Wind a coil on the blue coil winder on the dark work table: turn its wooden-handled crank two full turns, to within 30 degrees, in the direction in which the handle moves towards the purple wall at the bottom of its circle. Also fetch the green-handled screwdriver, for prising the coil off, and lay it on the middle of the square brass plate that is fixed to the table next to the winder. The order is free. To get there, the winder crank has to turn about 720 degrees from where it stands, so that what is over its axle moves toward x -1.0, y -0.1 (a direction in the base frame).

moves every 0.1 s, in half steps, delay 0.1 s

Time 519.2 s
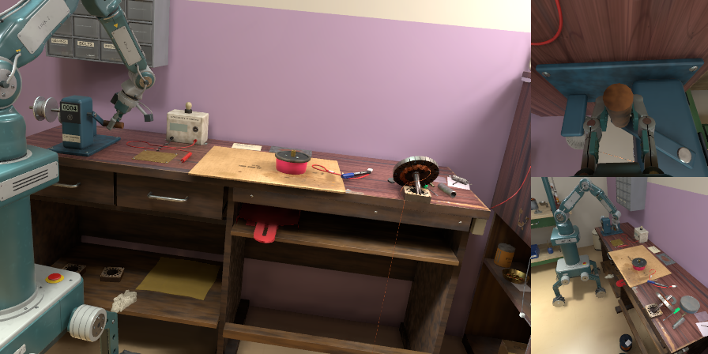C518 R378591628450586506490500401021

R500432512
R499432498
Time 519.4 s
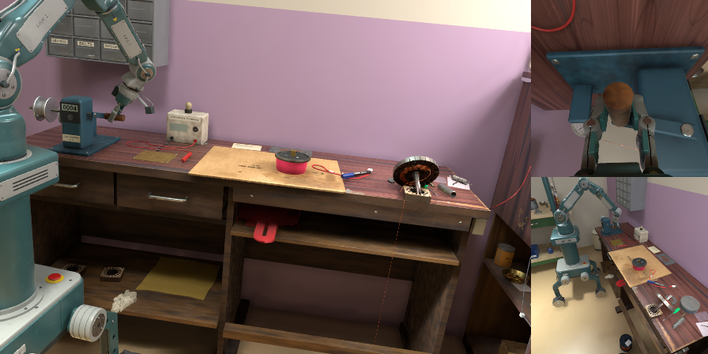C518 R379585630450587506489500401021

R499434485
R496436472
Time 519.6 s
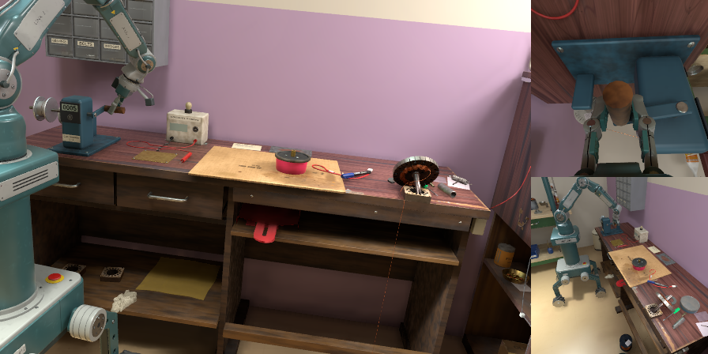C518 R378578629450587506489501401021

R496444459
R495454446
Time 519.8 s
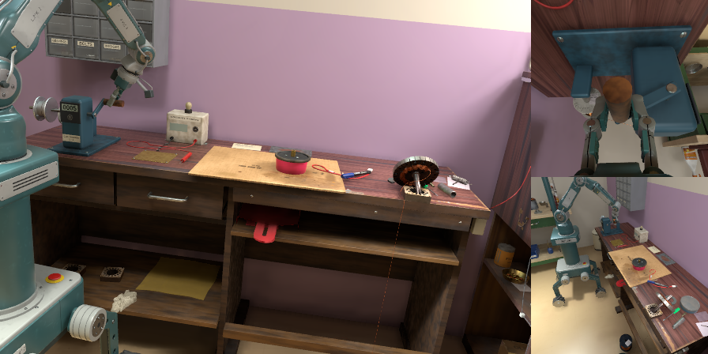C518 R378572627451587507489502401021

R494466435
R495480428
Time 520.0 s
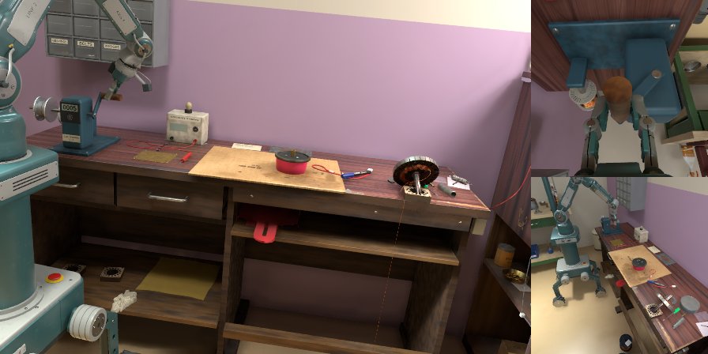C518 R378567622451587508489503401021

R495494423
R495506423
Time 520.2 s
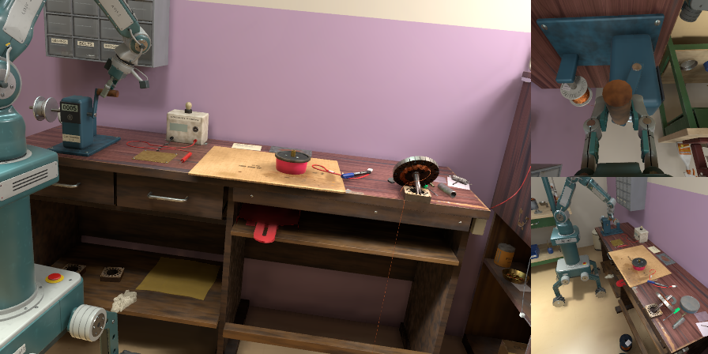C518 R377564615450586507489502401021

R495516428
R497524431
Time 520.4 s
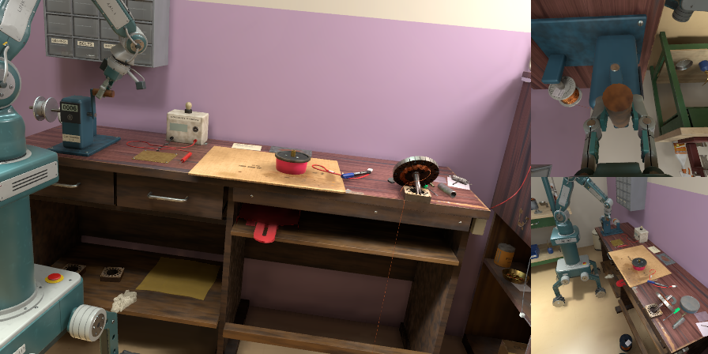C518 R376565607450587507489501401021

R497532436
R498538442
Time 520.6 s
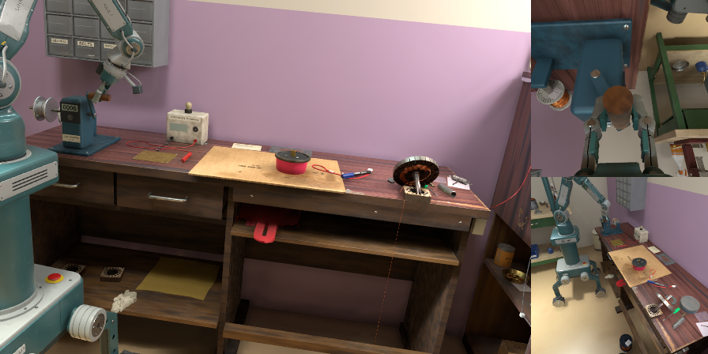C518 R375568601450587506489501401021

R498546451
R499552460
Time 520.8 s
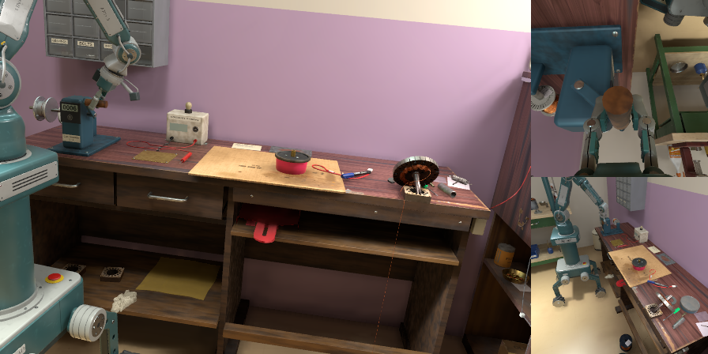C518 R375573596450587507489501401021

R500556470
R501558481
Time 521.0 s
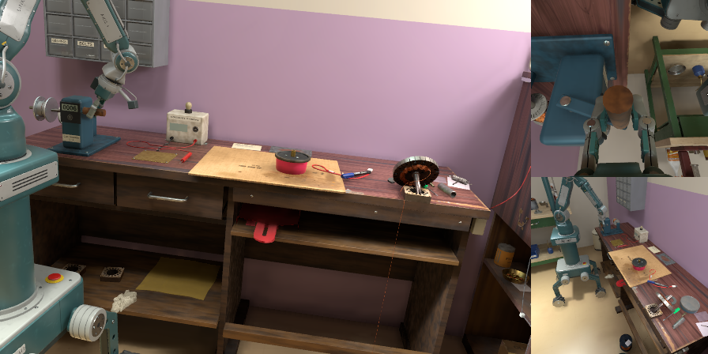C518 R374579593450587506489501401021

R502560495
R503560505
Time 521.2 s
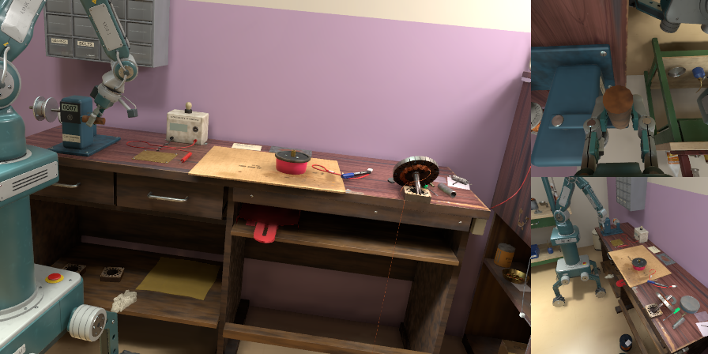C518 R374585592450586506490501401021

R503556519
R506552531
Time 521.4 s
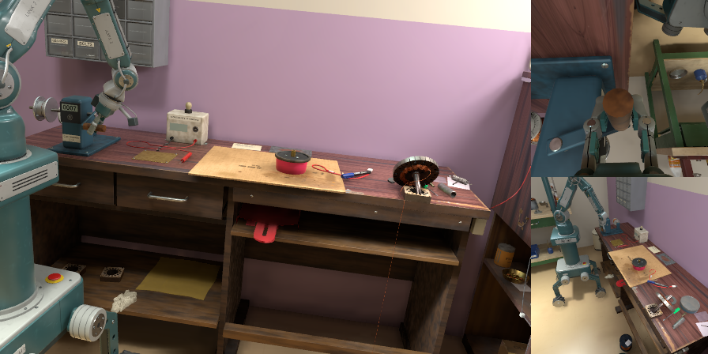C518 R375591594450586506489501401021

R506542545
R506532556
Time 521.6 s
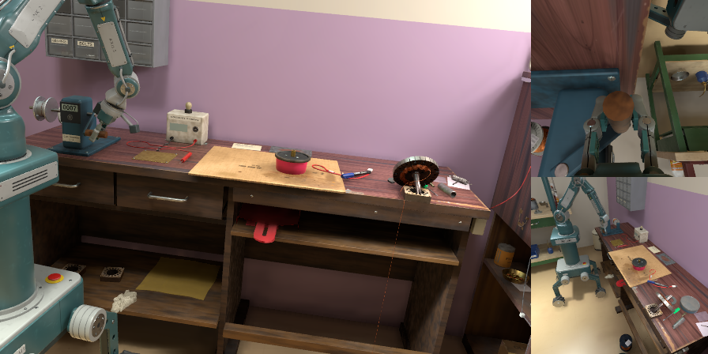C518 R375597597450586505490500401021

R506520561
R506506556
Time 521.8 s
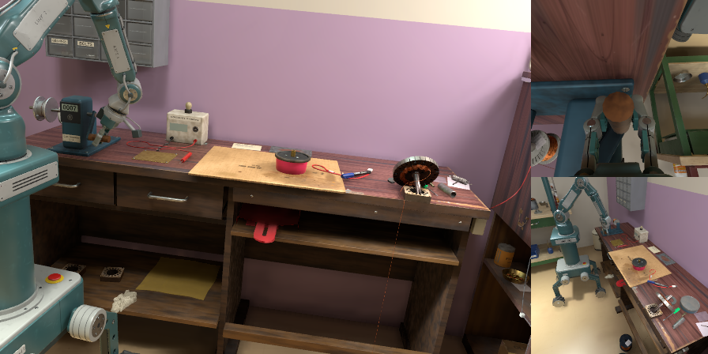C518 R376601603450586505490500401021

R505498543
R503494530
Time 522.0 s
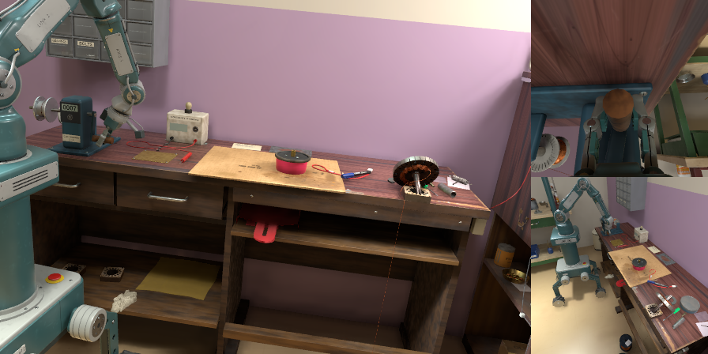C518 R376603608450586505490500401021

R502494517
hold
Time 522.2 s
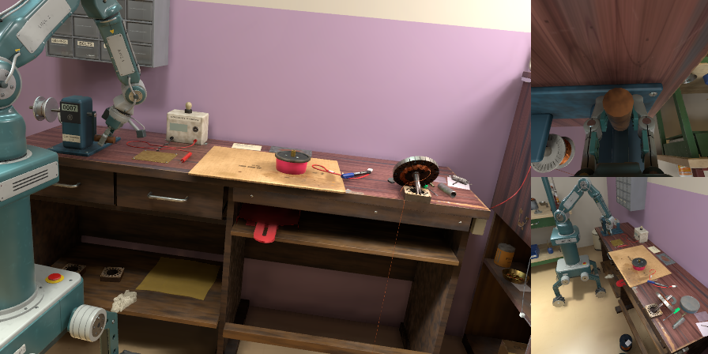C518 R376603611450586506490500401021

hold
R499494503498500501532
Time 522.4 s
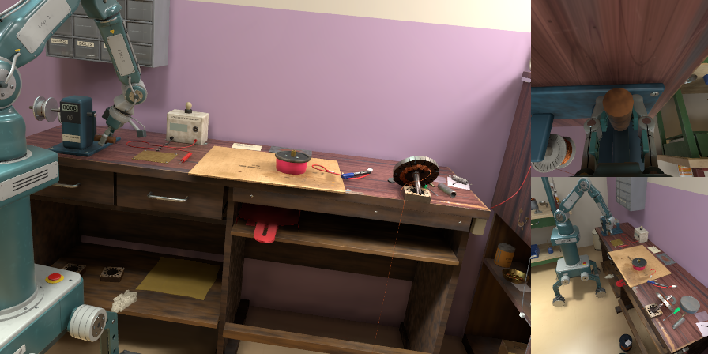C518 R377603611450586506490500401020

hold
hold
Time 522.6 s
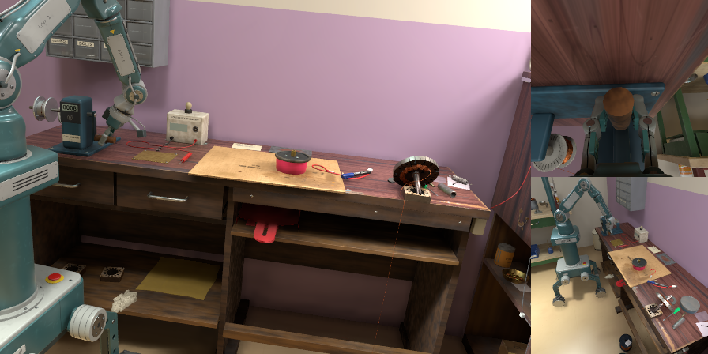C518 R376602611450586506489500401026

hold
hold
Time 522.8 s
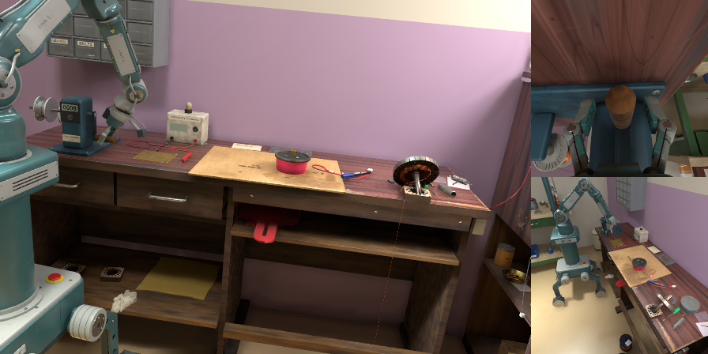C518 R376602612450586505490500401053

hold
R502494499
R510480497
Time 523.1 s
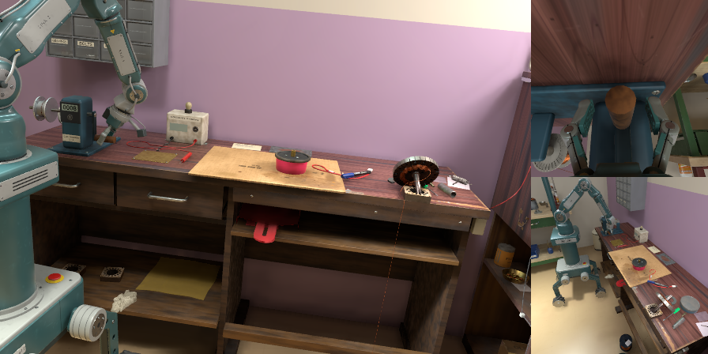C518 R376602611450586505490500401053

R520464496501500497500
R534444495500502496500
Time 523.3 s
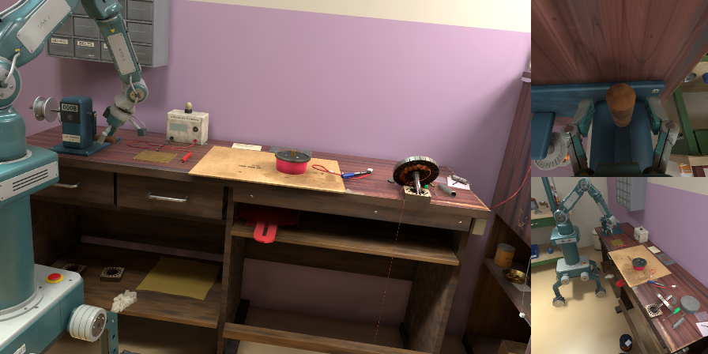C518 R377601611450586505490500401053

R545428496497508495500
R556422494493522483500
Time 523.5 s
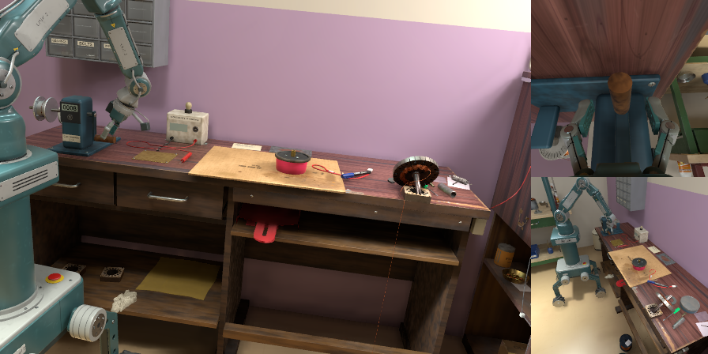C518 R381595611451587505489500401053

R567424493485538469500
R573430492482552462500
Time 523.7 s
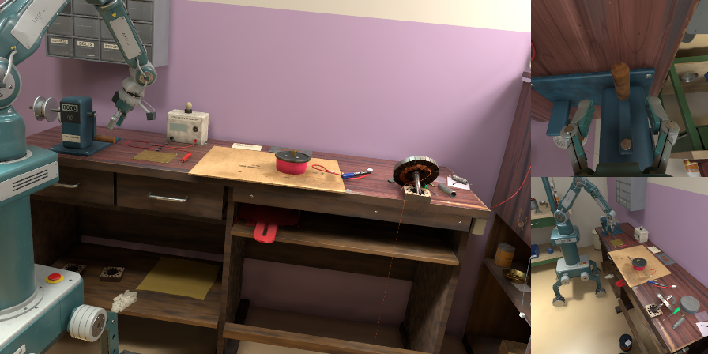C518 R387587610457590507481498402053

R580436493482560458497
R587444492481568465500
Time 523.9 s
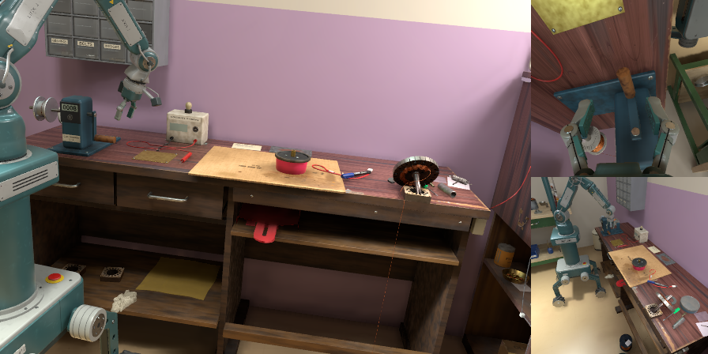C518 R395579609471595507463495407053

R593454490483574473494
R597466490487576480500
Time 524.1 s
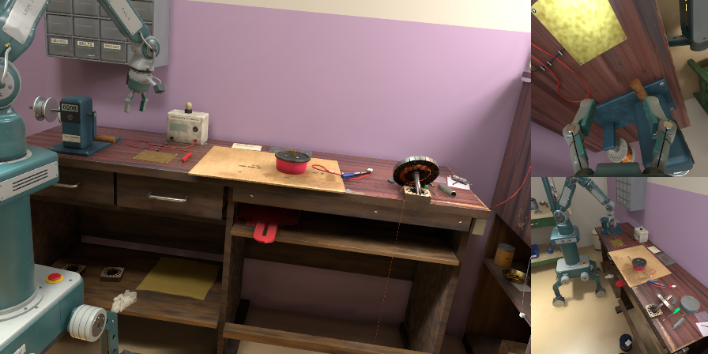C518 R404573609486599505440496420050

R597476490490578485496
R599482489493580490500
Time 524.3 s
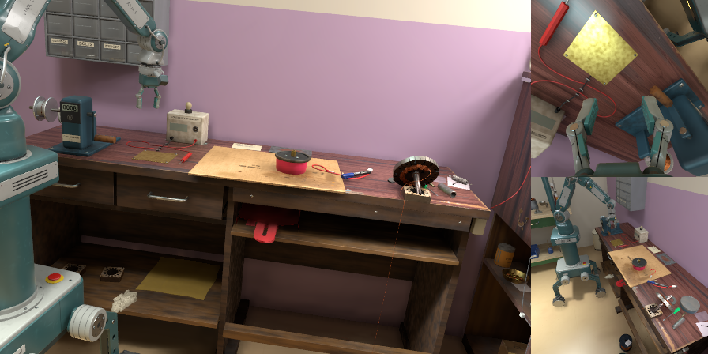C518 R415569608495600503420497441046

R601486488495582496495
R598490488497582499500
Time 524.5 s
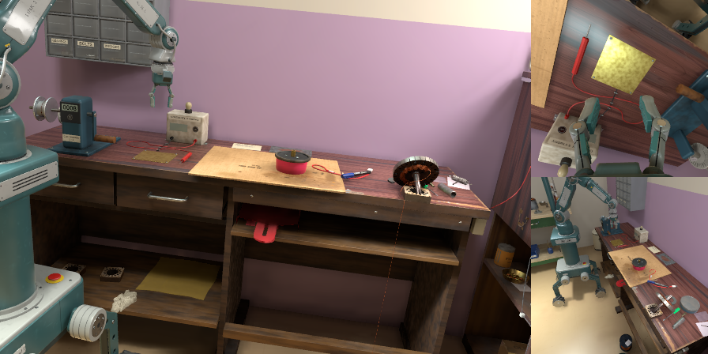C518 R426567606499600501405499468042

R598492488499580498496
R595494490499576498500
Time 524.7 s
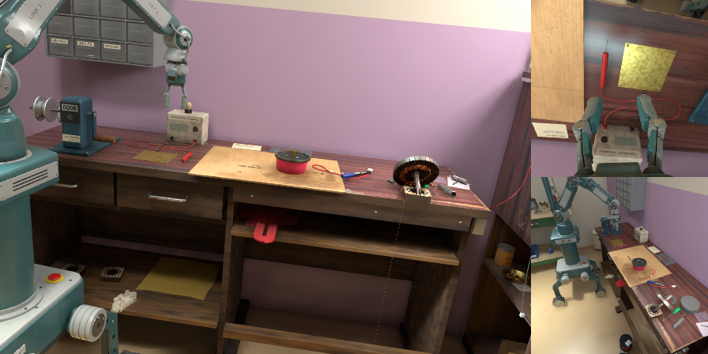C518 R437566605499600500400499498037

R584494491500568500500
R564496492500552500500
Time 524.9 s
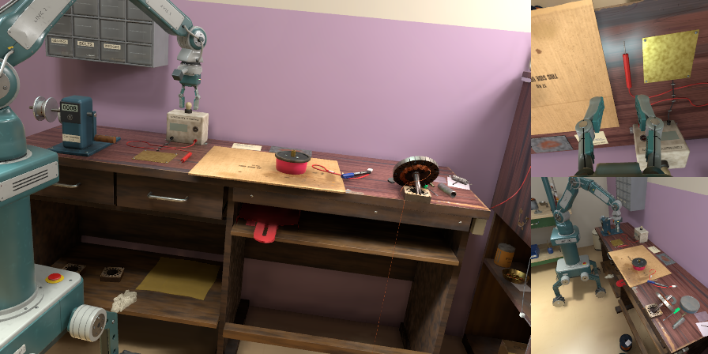C518 R447566604500600500404500528033

R543496495499536498500
R519496497499518498500
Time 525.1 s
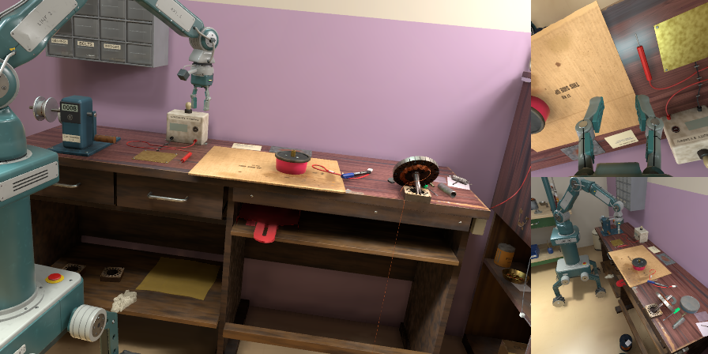C518 R455566603499600500412499547033

R505496497502506499500
R499496498
